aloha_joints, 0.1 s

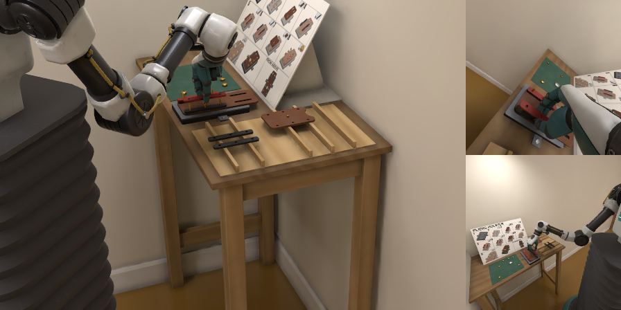R joints 27 -2 86 25 -87 -43, 551 -140 56, 0 0 -100, 67 74 0, 12, tips 16 33 124, 23 60 125, 7 60 125, -10 42 58, -21 41 52. Torso joints 438. Base. Camera -885 -1052 851, 75 44 -50, 48 -87 -4
[0.480, -0.026, 1.500, 0.438, -1.514, -0.748, 0.13, 0.016, 0.033, 0.124, 0.023, 0.060, 0.125, 0.007, 0.060, 0.125, -0.010, 0.042, 0.058, -0.021, 0.041, 0.052, 0.438, 0.000, 0.000, 0.000]

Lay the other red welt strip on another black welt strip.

[0.475, -0.024, 1.498, 0.451, -1.502, -0.782, 0.00, 0.015, 0.039, 0.123, 0.023, 0.057, 0.125, 0.006, 0.056, 0.124, -0.010, 0.042, 0.058, -0.021, 0.041, 0.052, 0.438, 0.000, 0.000, 0.000]
